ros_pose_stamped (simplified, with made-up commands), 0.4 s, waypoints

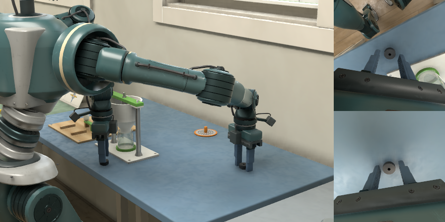R 493 -395 14, 0 0 -100, -33 -94 0, 44. L 240 -42 32, 0 -1 -100, 80 60 -1, 44. Base. Camera -858 -1261 658, 72 63 -28, 65 -76 -1
right_pose: {position: {x: 0.4931, y: -0.3952, z: 0.0143}, orientation: {x: -0.986, y: 0.167, z: 0.000, w: 0.001}}
right_gripper: {position: 0.0440}
left_pose: {position: {x: 0.2404, y: -0.0419, z: 0.0320}, orientation: {x: 0.445, y: 0.895, z: -0.004, w: 0.002}}
left_gripper: {position: 0.0438}
base: {forward: 0.0000, left: 0.0000, turn_left: 0.000}

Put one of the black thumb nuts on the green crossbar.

right_pose: {position: {x: 0.4932, y: -0.3952, z: 0.0144}, orientation: {x: -0.986, y: 0.167, z: 0.000, w: 0.001}}
left_pose: {position: {x: 0.2412, y: -0.0419, z: 0.0150}, orientation: {x: 0.445, y: 0.896, z: -0.004, w: 0.002}}
base: {forward: -0.0001, left: 0.0000, turn_left: 0.000}
